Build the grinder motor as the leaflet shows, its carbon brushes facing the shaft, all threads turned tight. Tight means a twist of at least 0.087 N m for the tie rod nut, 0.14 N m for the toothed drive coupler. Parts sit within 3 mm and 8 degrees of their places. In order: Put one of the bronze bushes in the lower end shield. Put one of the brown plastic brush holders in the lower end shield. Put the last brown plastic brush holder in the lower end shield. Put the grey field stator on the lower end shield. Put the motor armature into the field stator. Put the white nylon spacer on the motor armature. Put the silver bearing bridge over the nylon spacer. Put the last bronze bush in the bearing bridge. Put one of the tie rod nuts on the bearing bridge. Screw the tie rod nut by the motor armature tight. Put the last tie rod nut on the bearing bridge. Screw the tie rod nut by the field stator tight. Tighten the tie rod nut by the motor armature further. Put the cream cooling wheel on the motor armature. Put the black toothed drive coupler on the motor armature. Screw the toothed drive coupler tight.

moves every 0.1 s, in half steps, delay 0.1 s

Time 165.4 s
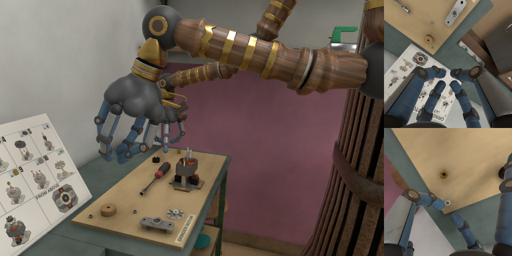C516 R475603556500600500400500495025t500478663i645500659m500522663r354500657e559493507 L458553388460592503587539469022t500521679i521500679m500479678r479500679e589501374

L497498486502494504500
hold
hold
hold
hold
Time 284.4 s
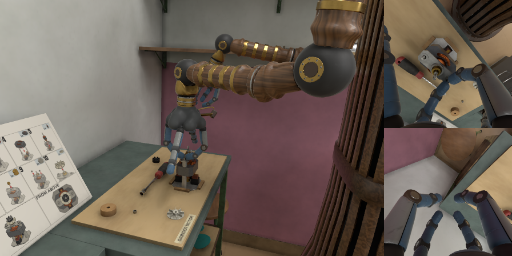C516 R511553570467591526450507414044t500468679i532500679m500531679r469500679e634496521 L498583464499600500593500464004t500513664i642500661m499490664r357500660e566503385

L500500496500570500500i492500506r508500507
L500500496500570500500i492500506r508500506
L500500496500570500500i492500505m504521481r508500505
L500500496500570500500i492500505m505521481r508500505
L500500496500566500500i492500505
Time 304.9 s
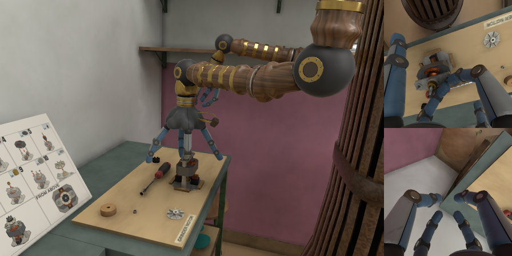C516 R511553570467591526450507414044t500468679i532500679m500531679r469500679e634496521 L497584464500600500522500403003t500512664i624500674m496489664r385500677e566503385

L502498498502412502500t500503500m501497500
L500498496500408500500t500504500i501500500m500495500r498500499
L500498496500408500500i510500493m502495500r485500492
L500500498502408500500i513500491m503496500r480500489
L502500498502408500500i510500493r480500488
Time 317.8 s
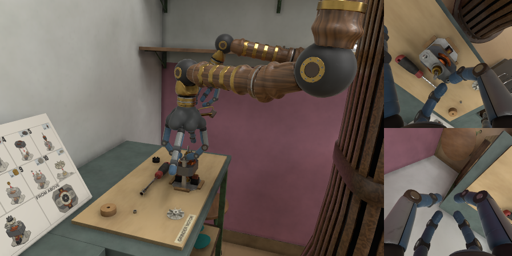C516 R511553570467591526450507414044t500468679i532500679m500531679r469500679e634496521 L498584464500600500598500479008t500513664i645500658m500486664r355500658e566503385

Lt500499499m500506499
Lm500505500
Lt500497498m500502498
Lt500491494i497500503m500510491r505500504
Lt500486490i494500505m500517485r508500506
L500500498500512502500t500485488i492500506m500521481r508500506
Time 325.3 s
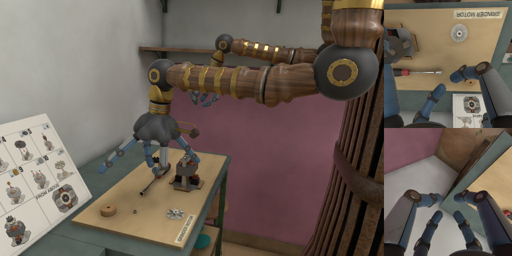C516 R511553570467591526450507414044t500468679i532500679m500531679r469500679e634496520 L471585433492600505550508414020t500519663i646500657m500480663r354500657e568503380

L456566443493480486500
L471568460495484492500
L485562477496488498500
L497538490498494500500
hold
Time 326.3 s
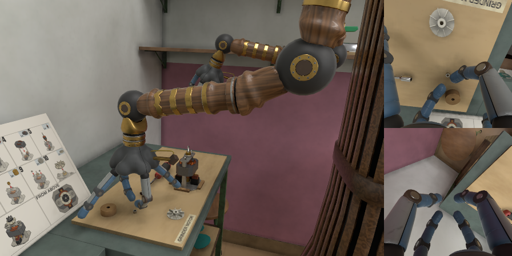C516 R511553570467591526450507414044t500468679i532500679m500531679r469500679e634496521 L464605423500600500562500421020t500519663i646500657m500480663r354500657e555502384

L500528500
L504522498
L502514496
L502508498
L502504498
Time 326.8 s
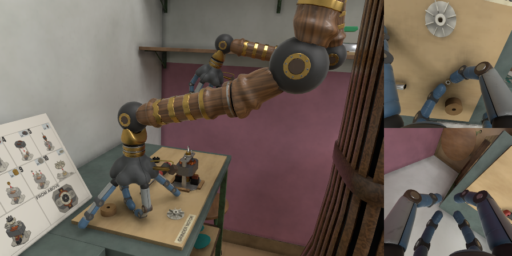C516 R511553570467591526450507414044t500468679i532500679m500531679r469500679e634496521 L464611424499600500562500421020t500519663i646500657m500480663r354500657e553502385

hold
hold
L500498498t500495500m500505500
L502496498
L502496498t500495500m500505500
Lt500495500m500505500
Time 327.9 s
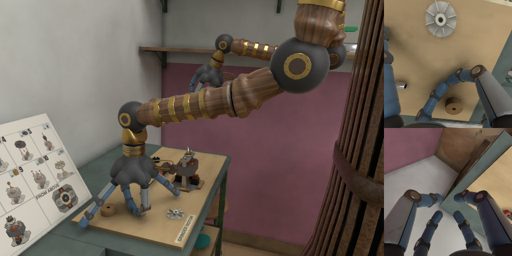C516 R511553570467591526450507414044t500468679i532500679m500531679r469500679e634496521 L464610424499600500562500421004t500512663i645500659m500488663r356500659e553502385

Lt500499500i499500501m500501500r501500500
Lt500500501i504500496m500499502r496500496
Lt500501501m500498502r495500496
Lt500502501m500497502
Lt500503501i504500496m500496501
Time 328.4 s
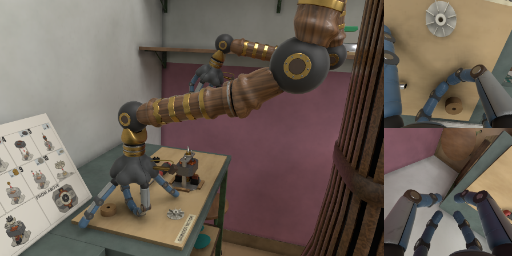C516 R511553570467591526450507414044t500468679i532500679m500531679r469500679e634496521 L464610424499600500562500421006t500512664i642500661m500487664r354500657e553502385

Lt500506500m500493500
Lt500507499m500493499
Lt500505499i503500497m500496499
hold
L502496498m500500499
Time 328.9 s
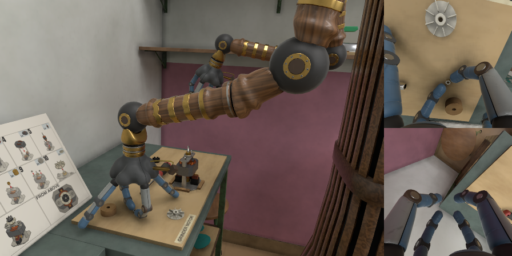C516 R511553570467591526450507414044t500468679i532500679m500531679r469500679e634496521 L464611424499600500562500421021t500520663i641500662m500480664r354500657e553502385

L502482498i503500497
L502466498
L502458498i503500497
L502462498i503500497
L500476498i503500497
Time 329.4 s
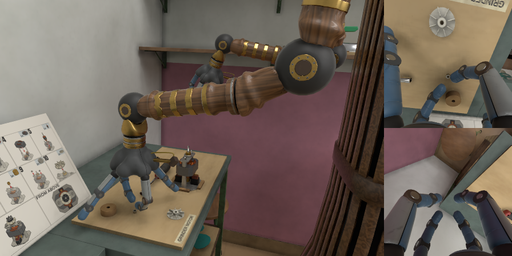C516 R511553570467591526450507414044t500468679i532500679m500531679r469500679e634496521 L464602424499600500562500421021t500520663i638500664m500480663r354500657e557502384

Li503500497
Li504500496
hold
L502500498i506500495
L502514498
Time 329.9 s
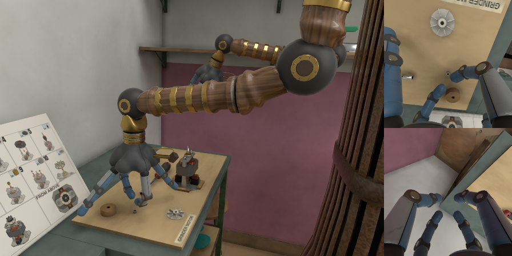C516 R511553570467591526450507414044t500468679i532500679m500531679r469500679e634496521 L464602424499600500562500421021t500520663i637500665m500480663r354500657e557502384

L500530496
L500534498i505500496
L500530498i505500496
L502522498i505500496
L502514498i504500496
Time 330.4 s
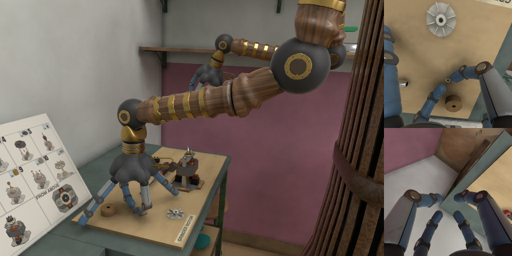C516 R511553570467591526450507414044t500468679i532500679m500531679r469500679e634496521 L464610424500600500562500421021t500520663i643500660m500480663r354500657e553502385

L502508498i503500497
hold
hold
L500500498
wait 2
Lt500497500m500503500
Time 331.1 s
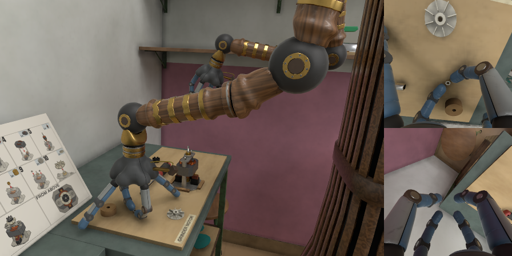C516 R511553570467591526450507414044t500468679i532500679m500531679r469500679e634496521 L464611424499600500562500421020t500520663i646500658m500480663r354500657e553502385

Lt500495500m500505500
Lt500495500
Lt500495500m500505500
Lt500495500m500505500
Lt500495500m500505500
Lt500500499m500501499
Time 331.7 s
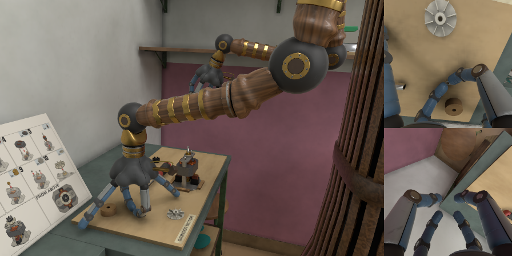C516 R511553570467591526450507414044t500468679i532500679m500531679r469500679e634496521 L463611424499600500562500421006t500512663i646500658m500487663r354500657e553502385

Lt500498497i496500504m500504496r504500504
Li492500506m500505495r508500506
Lt500497498i492500506m500505497r508500506
Li492500506r508500506
Li492500506m500504498r508500506
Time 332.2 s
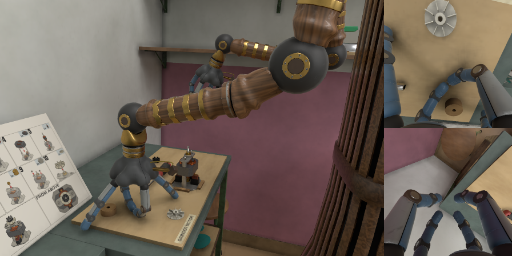C516 R511553570467591526450507414044t500468679i532500679m500531679r469500679e634496521 L464611424500600500562500421005t500512662i639500663m500488662r362500664e553502385

Li492500506r508500505
Lt500497498i492500505r508500505
L502492496i492500505r508500505
L502484496i492500505r507500504
L502474498i492500505r506500503
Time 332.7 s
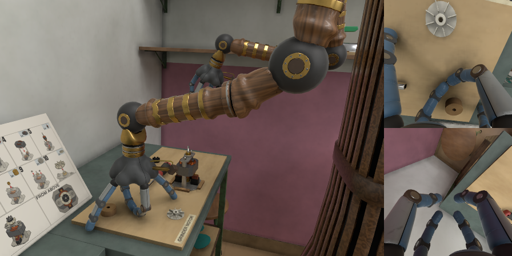C516 R511553570467591526450507414044t500468679i532500679m500531679r469500679e634496521 L464610424500600500562500421004t500511662i631500669m500488662r374500672e554502385

L502466500500498500500i493500504
L504456502500490500500i493500504r502500501
L508446507500482500500
L515438519500474500500
L522438529500468500500
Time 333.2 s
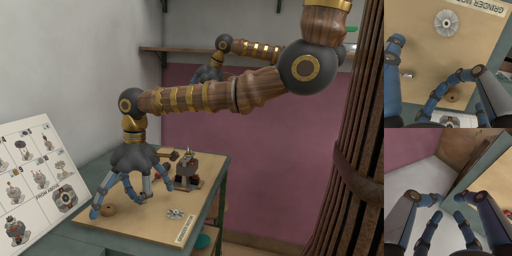C516 R511553570467591526450507414044t500468679i532500679m500531679r469500679e634496521 L465598425499600500569501428004t500511662i622500674m500488662r379500674e559503383

L528444536500466500500
L529452540500464500500
L531460544500464498500
L533464546500466498500
L533468546500466498500
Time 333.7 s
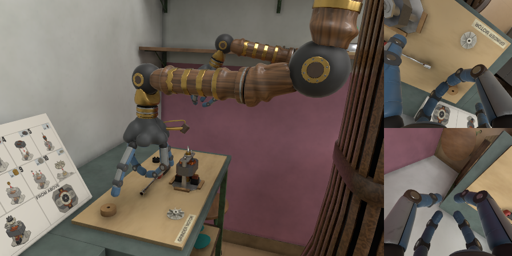C516 R511553570467591526450507414044t500468679i532500679m500531679r469500679e634496521 L473584437499600500590501457004t500511662i621500674m500488662r379500674e563503383

L533470546500466500500
L533474546502466500500
L535476548502466500500
L535480548502464498500
L535480548500464498500
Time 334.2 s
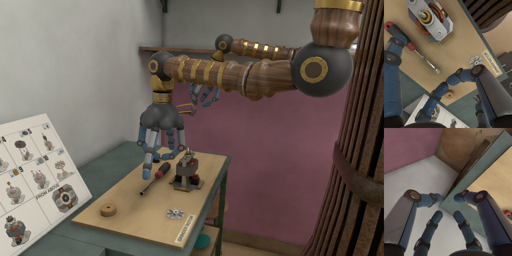C516 R511553570467591526450507414044t500468679i532500679m500531679r469500679e634496521 L482577450499600500599501486004t500511662i621500674m500488662r379500674e564503384

L535482548500466500500
L535486548502466500500
L535488546502466500500
L535488546502466500500
L535490546500466500500
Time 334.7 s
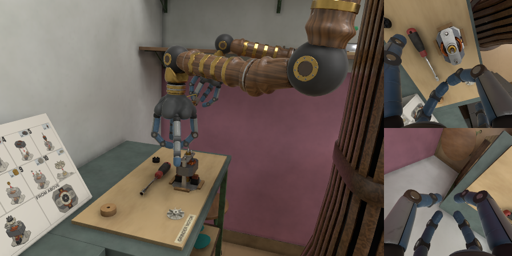C516 R511553570467591526450507414044t500468679i532500679m500531679r469500679e634496521 L491573464499600500598501520004t500511662i621500674m500488662r379500674e562503387

L533492546500466498500
L531492544502466498500
L529494540502466500500
L528496536502466500500
L524500532502466500500
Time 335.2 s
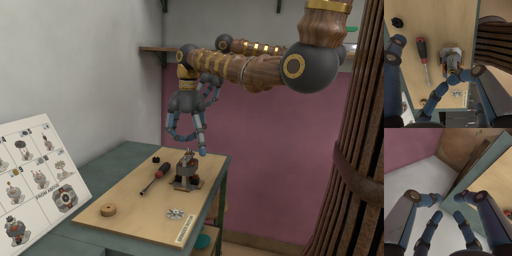C516 R511553570467591526450507414044t500468679i532500679m500531679r469500679e634496521 L499572476499600499586501551004t500511662i621500674m500488662r379500674e560502391

L521510523502470500500
L513518513502476500500
L506530504502486500500
L502536498
L500522498
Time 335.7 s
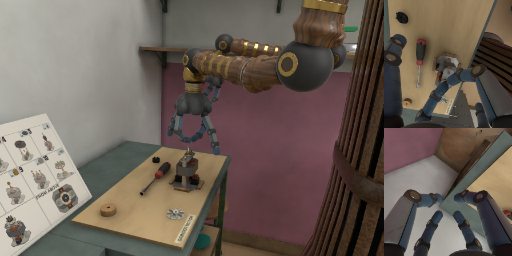C516 R511553570467591526450507414044t500468679i532500679m500531679r469500679e634496521 L503577481499600500573501568004t500511662i621500674m500488662r379500674e559502392

L500506498
L502500496500500500500
L502498496
hold
hold
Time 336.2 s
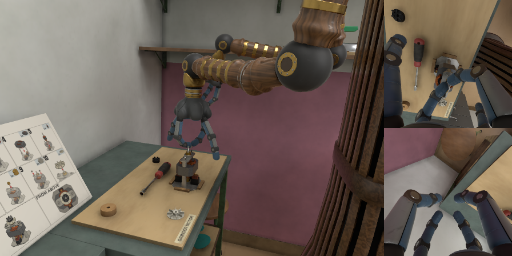C516 R511553570467591526450507414044t500468679i532500679m500531679r469500679e634496521 L503579481499600500573501568004t500511662i621500674m500488662r379500674e559502392

hold
L502502498
L504506496
L504508496
L502506498
L502506498
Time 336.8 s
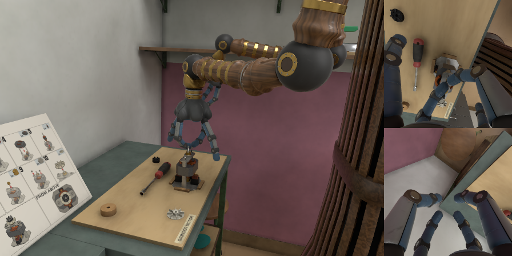C516 R511553570467591526450507414044t500468679i532500679m500531679r469500679e634496521 L503581481499600500573501568004t500511662i621500674m500488662r379500674e559502392

L500506498
L500506496
L500504496
L502506496
L502506498
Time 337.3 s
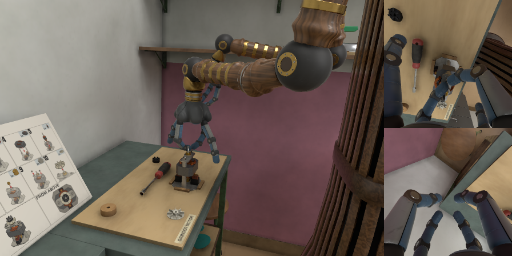C516 R511553570467591526450507414044t500468679i532500679m500531679r469500679e634496521 L503582481499600500573501568003t500511662i621500674m500488662r379500674e558502392

hold
hold
L500502498500538500500
L500502498500578500500
L500500496500592500500
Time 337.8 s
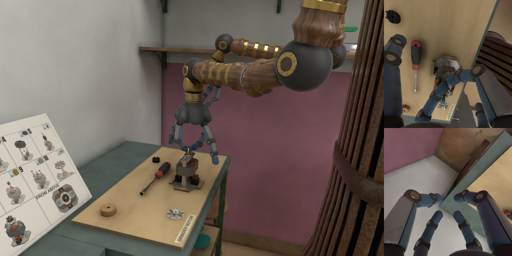C516 R511553570467591526450507414044t500468679i532500679m500531679r469500679e634496521 L503583481499600500585501553004t500512662i621500674m500488662r379500674e558502393

L500500496500592500500
L500500498500592500500
L502500498500592500500
L500500498500592500500
L500500498498592500500
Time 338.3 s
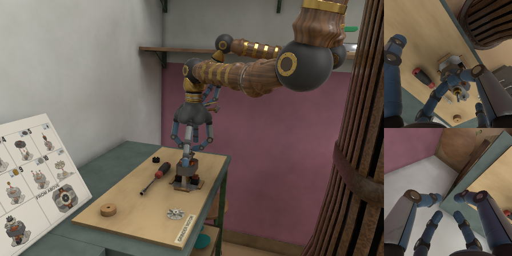C516 R511553570467591526450507414044t500468679i532500679m500531679r469500679e634496521 L503583481499600500595501468004t500512662i621500674m500488662r379500674e558502392

L502500498498590500500
L502500498500590500500
L500500498500592500500
L500500498500586500500
L502500498500552500500
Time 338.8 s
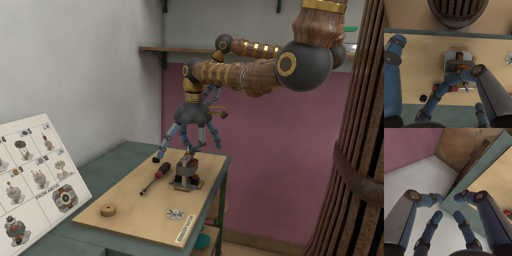C516 R511553570467591526450507414044t500468679i532500679m500531679r469500679e634496521 L503583481499600500537500407004t500512662i621500674m500488662r379500674e558502392

hold
L500500498500502500500
hold
hold
L502502498500492500500t500498499m500503498
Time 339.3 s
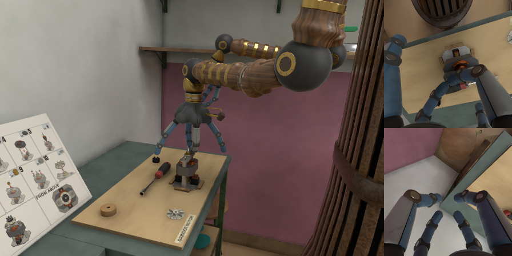C516 R511553570467591526450507414044t500468679i532500679m500531679r469500679e634496521 L503583481499600500522500402004t500512662i621500674m500488662r379500674e558502392

L502502498500482500500t500499500m500501500
L502504498500452500500t500501500m500499500
L502504498500422500500t500502500m500498500
L502504498500408500500t500503500m500497500
L500502496502406500500t500503500m500497500
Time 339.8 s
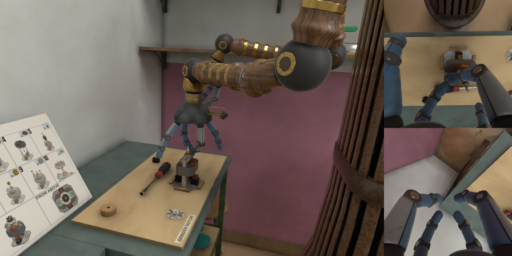C516 R511553570467591526450507414044t500468679i532500679m500531679r469500679e634496521 L503583481500600500561500421006t500513662i621500674m500487661r379500674e558502393

L500500496502406502500t500503500m500497500
L502498496500408500500
L502498498500408500500i507500496m500499501r493500496
L500498498502408500500t500501501i515500491m500499501r486500492
L500498498502408500500i516500490r484500490
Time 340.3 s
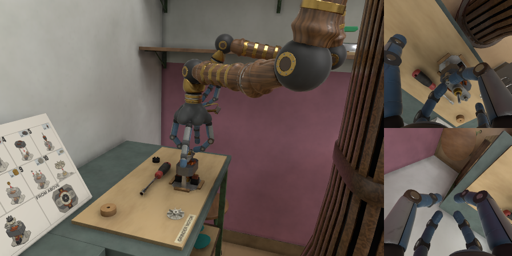C516 R511553570467591526450507414044t500468679i532500679m500531679r469500679e634496521 L503584481499600499600500498013t500517662i625500673m500484662r375500672e558502393

L502498498500408500500i514500490r486500490
L502500498500406502500i511500492r489500491
L502500496502428502500i508500494r492500494
L502498496502466500500r495500496
hold
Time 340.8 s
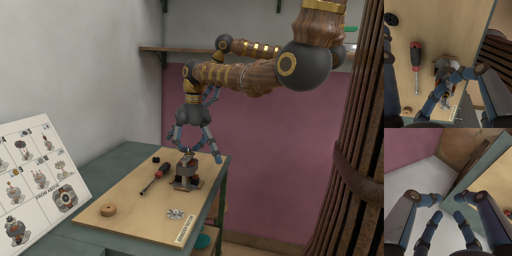C516 R511553570467591526450507414044t500468679i532500679m500531679r469500679e634496521 L503584481499600500574501568014t500517663i645500658m500484662r355500658e559502392

Li501500499
hold
Lt500495500m500504500
hold
Lt500499500m499500500
Lt500499498i500500499m500503498r502500502
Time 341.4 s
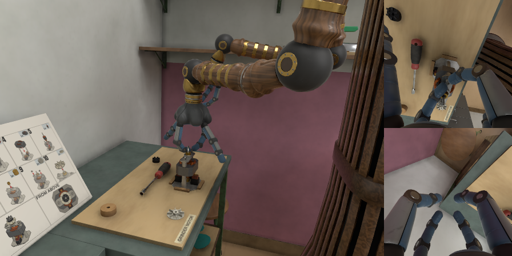C516 R511553570467591526450507414044t500468679i532500679m500531679r469500679e634496521 L503584481499600500573500568008t500513663i645500659m500486663r355500658e559502392

Lt500497497i497500503m500506496r506500505
Lt500495497i493500506m500508495r508500506
L500500498500522500500i492500506r508500506
L502500498500558500500t500498499m500503498r508500506
L502500498500582500500i497500502r507500505
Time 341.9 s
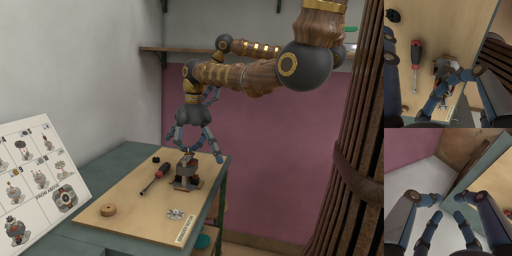C516 R511553570467591526450507414044t500468679i532500679m500531679r469500679e634496521 L503584481499600500585500552005t500512662i634500667m500488661r364500665e559502392

L502500498500590500500i497500502r507500505
L502500498498592500500r505500504
L502500498498592500500
L500500498500592500500
L500500496500590500500r499500499
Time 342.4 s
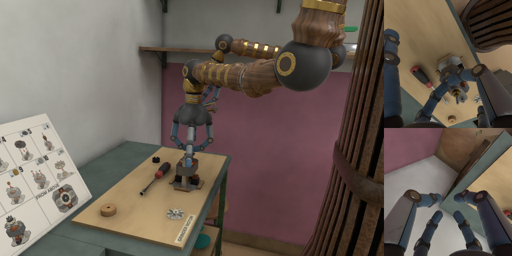C516 R511553570467591526450507414044t500468679i532500679m500531679r469500679e634496521 L503584481499600500597501476005t500512662i632500669m500488661r371500671e558502392

L502498496500590500500
L502500498500592500500
L502500498500592500500r501500500
L500500498498590500500
L500500498498570500500
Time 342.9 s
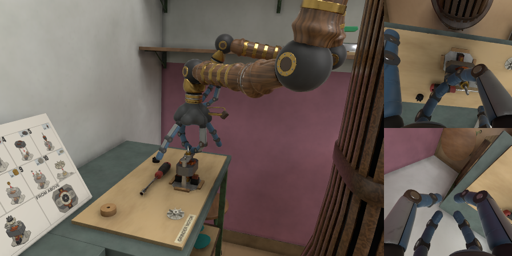C516 R511553570467591526450507414044t500468679i532500679m500531679r469500679e634496521 L503584481499600500544500410005t500512661i632500669m500488661r371500670e558502392

L502500498500532500500
Lm500503499
L502500496500500500500
hold
hold
L502500498500492500500t500499500m500502499
